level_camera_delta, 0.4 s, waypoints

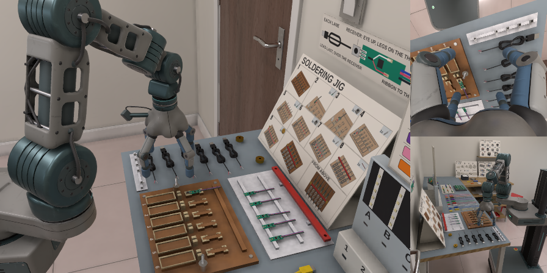R -105 574 799, -1 100 0, 69 0 72, 133, tips 0 -75 157, 78 0 157, 0 77 157, -78 0 158. Base. Camera 1459, -1 53 85, 100 2 0

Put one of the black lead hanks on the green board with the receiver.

R471502538500564500463t500520500i481500500m500481500r519500500 B500500500
